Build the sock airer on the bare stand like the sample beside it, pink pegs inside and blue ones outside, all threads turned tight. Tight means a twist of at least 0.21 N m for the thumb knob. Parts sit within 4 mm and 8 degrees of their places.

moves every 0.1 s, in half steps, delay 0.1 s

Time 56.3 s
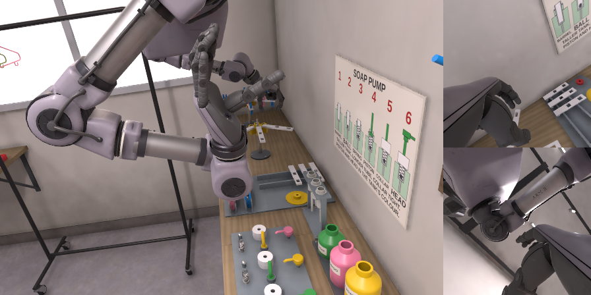C527 R504527374564425480424435502096t515488623i526605624m505606625r484606622l460602603e423543388 L541618564500600500400500496050t515486625i523421625m505421626r489460566l473462559e440542563

B525526468
B514515482
hold
hold
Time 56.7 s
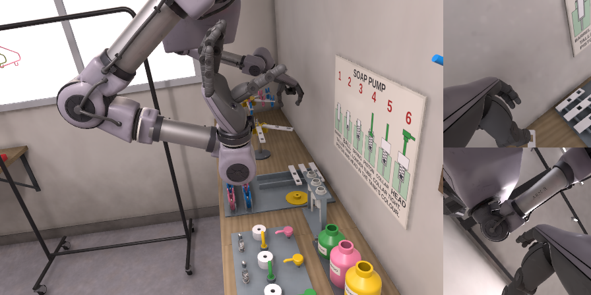C527 R506527381562425476424435507096t515488623i526605624m505606625r484606622l460602603e426543400 L555618568500600500400500502050t515486625i523421625m505421626r489460566l473462559e454541574

hold
hold
hold
L500502498
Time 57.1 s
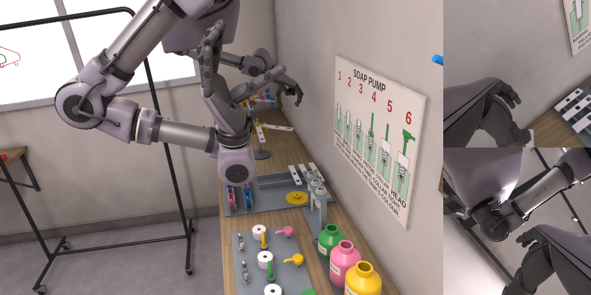C527 R506527380562425476424435506096t515488623i526605624m505606625r484606622l460602603e426543399 L554619567500600500400500502050t515486625i523421625m505421626r489460566l473462559e453541573

L497518490
L495536476500498500500
L491560461
L490578449500498500500
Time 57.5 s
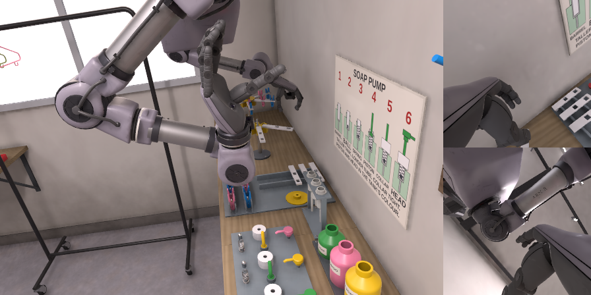C527 R506527380562425476424435506096t515488623i526605624m505606625r484606622l460602603e426543400 L553626563500600500400500501050t515486625i523421625m505421626r489460566l473462559e451552562

L487590441500498500500
L487594437500496500500
L487594437
L487594437500496500500
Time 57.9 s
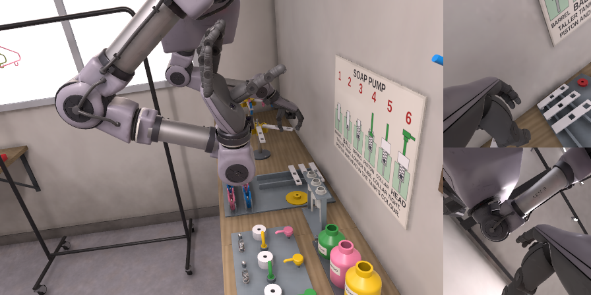C527 R506527380562425476424435506096t515488623i526605624m505606625r484606622l460602603e426543400 L550645550500600499400500499050t515486625i523421625m505421626r489460566l473462559e452567537

L487594437
L487594439502496500500
L487594443
L488588449500498500500
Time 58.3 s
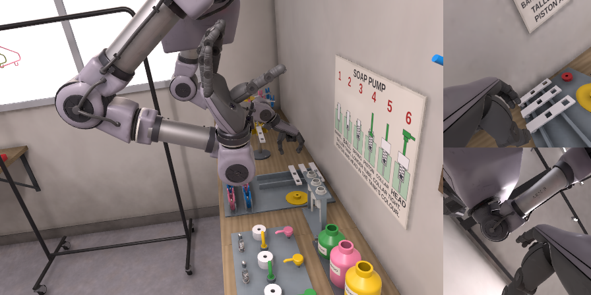C527 R506527380562425476424435506096t515488623i526605624m505606625r484606622l460602603e426543400 L547665537500600500400500497050t515486625i523421625m505421626r489460566l473462559e458574519

L492570469
L496554486
L500532498
L500514502
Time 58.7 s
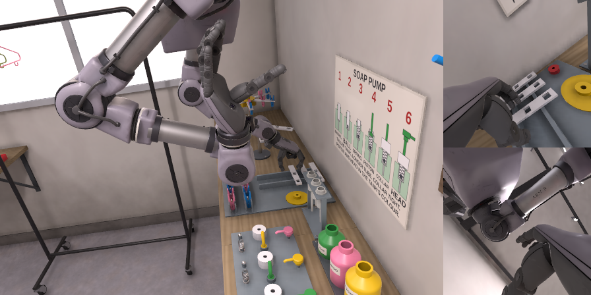C527 R506527380562425476424435506096t515488623i526605624m505606625r484606622l460602603e426543399 L547677533500600500400500496050t515486625i523421625m505421626r489460566l473462559e464576514

hold
hold
L500500500
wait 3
L500508498
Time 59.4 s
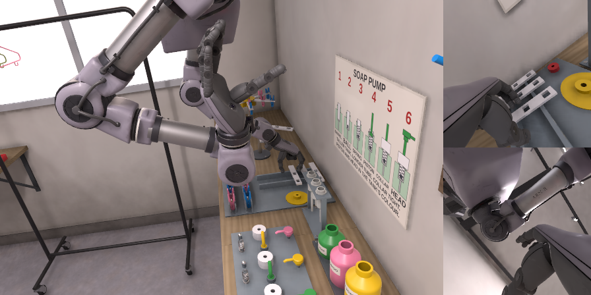C527 R506527380562425476424435507096t515488623i526605624m505606625r484606622l460602603e426543399 L547677533500600500400500496050t515486625i523421625m505421626r489460566l473462559e464576514

L500514498
L500514498
L502510500
hold
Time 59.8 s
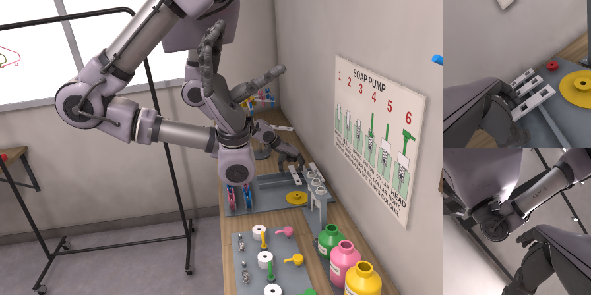C527 R506527380562425476424435506096t515488623i526605624m505606625r484606622l460602603e426543399 L546680533500600500400500496050t515486625i523421625m505421626r489460566l473462559e466577514

hold
hold
L496502500t500498500i500502500m500503500
L494504501t500494500i500505500m500506500
Lt500491500i499508500m500509500
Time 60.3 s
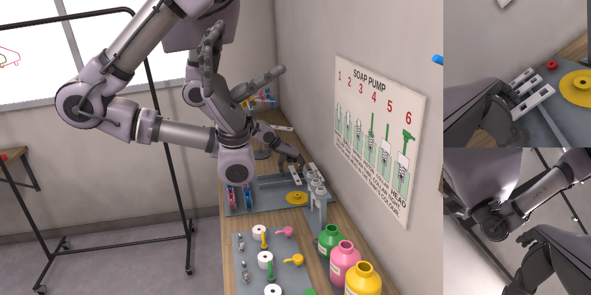C527 R506527380562425476424435507096t515488623i526605624m505606625r484606622l460602603e426543399 L546680533500600500400500496046t515484625i523422625m505423626r489460566l473462559e466577514

L498502500t500489500i499510500m500510500
L500502500t500489500i499511500m500511500
Lt500490500i499511500m500506500
Lt500496500i499506500m500506500
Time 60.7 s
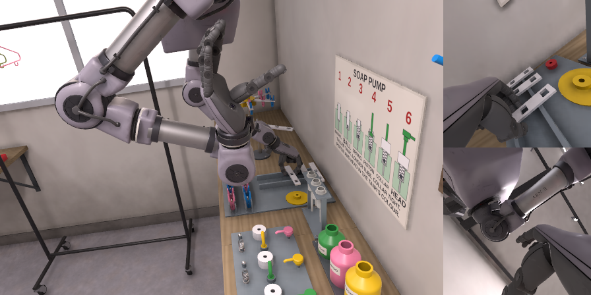C527 R506527380562425476424435507096t515488623i526605624m505606625r484606622l460602603e426543399 L546681533500600500400500496021t515471625i522435626m505435626r489460566l473462559e467577514

Li500502500
Lt501492497i500505498m500505498r500500499
Lt502483494i499508497m500507496r500500497l500500498
Lt502481494i499509497m500508496
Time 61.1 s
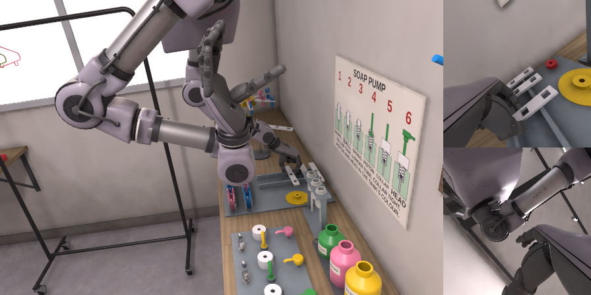C527 R506527380562425476424435507096t515488623i526605624m505606625r484606622l460602603e426543399 L546681533500600500400500496018t515470624i522437625m505438625r489460565l473462559e467577514

Li499509497r500500497l500500497
Lt502480494i499511497m500509497r500500497
Ll500500498
Lt502481494m500509496r500500497l500500498
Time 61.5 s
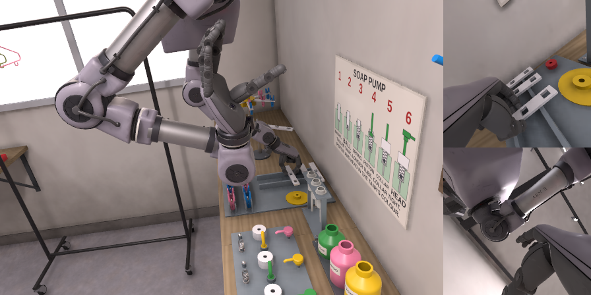C527 R506527380562425476424435507096t515488623i526605624m505606625r484606622l460602603e426543399 L546681533500600500400500496017t515469624i522437625m505438626r489460561l473462556e467577514

Lt502483494i499510497r500499497l500500498
Lt501484495i499509497m500508496l500499498
Lt501486495i499508497m500507497r500499498l500499498
L500496500t501486496r500499498l500499498
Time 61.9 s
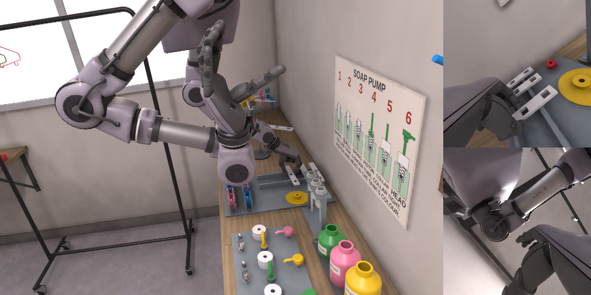C527 R506527380562425476424435507096t515488623i526605624m505606625r484606622l460602603e426543399 L546681533500600500400500496017t515470624i522437625m505438625r488459558l473462553e467577514

L500480500l500499498
L500460502500498500500t502483495i499508498r500499499
L500440514500488500500t502482495i499509498m500508497r500499499l500499499
L499428528500472500500t502482494r500499499l500499499
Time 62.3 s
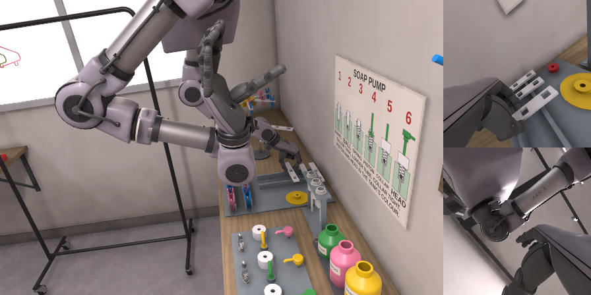C527 R506527380562425476424435507096t515488623i526605624m505606625r484606622l460602603e426543399 L546673534500600500400500493017t515470624i522437625m505438625r488458556l472461551e461575514

L500426548500452500500
L501432562500438498500t502485495i499509497m500507497
L502432570502432498500t502486496i499508497
L502430574502426500500
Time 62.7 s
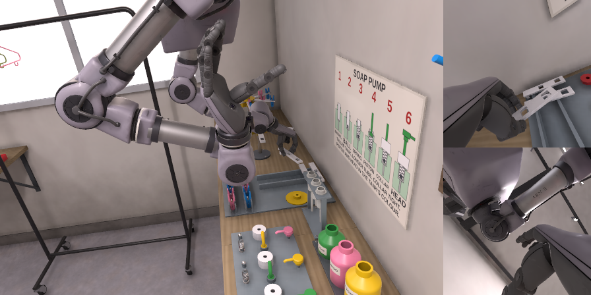C527 R506527380562425476424435507096t515488623i526605624m505606625r484606622l460602603e426543399 L546658545500600499411500455017t515470624i522437625m505438625r488457556l472460551e454572517

L502430574500424500500t502486496
L502432574500426500500t502485496
L501432574502426500500
L501430574502426500500t502484495i499508497
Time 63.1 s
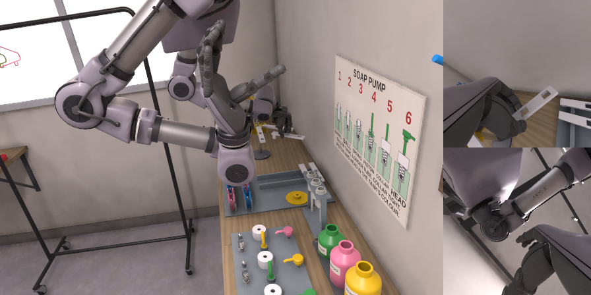C527 R506527380562425476424435507096t515488623i526605624m505606625r484606622l460602603e426543399 L546644561501600499447500415017t515470624i522437625m505438625r488457556l472460551e455572524

L500430572500426502500
L498430573500426502500
L492430573500426502500t502483495i499509498
L484434572500426502500t502482494m500508497
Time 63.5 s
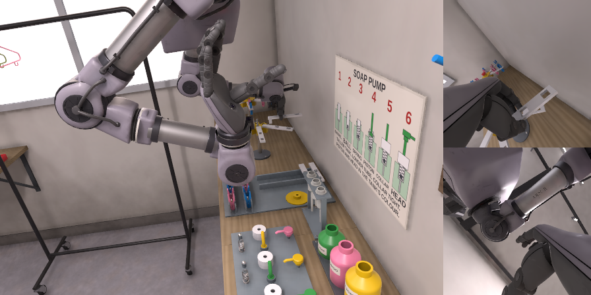C527 R506527380562425476424435507096t515488623i526605624m505606625r484606622l460602603e426543399 L545629576501600500497500400017t515470624i522437625m505438625r488457556l472460551e463572536

L474438575500426502500i499510497
L468446576498426502500t502483495
L461466579498426502500t502484495i499509497m500507497
L453486584500424502500t502485495
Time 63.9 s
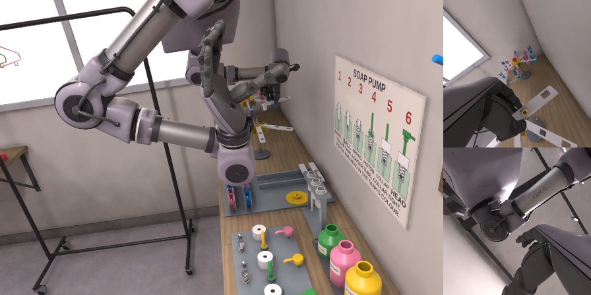C527 R506527380562425476424435507096t515488623i526605624m505606625r484606622l460602603e426543399 L539619591502600500548499412017t515470624i522437625m505438625r488457556l472460551e469565555

L451508582500426502500
L452524576498426502500
L455546566498426500500t502484495
L458564557500426500500
